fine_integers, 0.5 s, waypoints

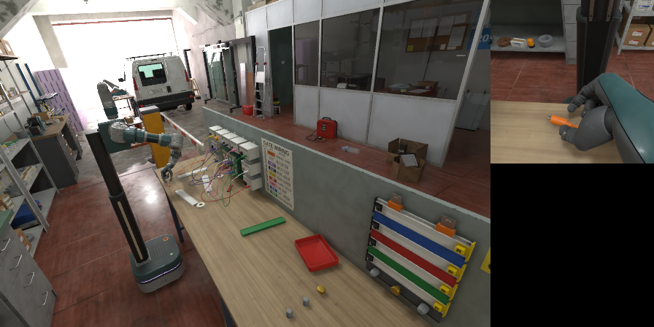R 272 -67 900, -11 -58 -81, -97 23 -4, 12, tips 15 28 124, 16 66 126, 6 43 74, -10 40 66, -21 39 59. Base. Camera 80 -1814 1763, 40 80 -44, 86 -49 -11
27154,-6716,89954,16060,-20583,5713,1170,1513,2771,12422,1557,6556,12573,646,4327,7426,-981,3986,6629,-2087,3882,5931,0,0,0

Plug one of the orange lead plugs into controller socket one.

27069,-7672,87511,15693,-20803,5442,1168,1533,2821,12475,1549,6535,12571,642,4334,7443,-985,3988,6642,-2054,3877,5919,17,-8,-2
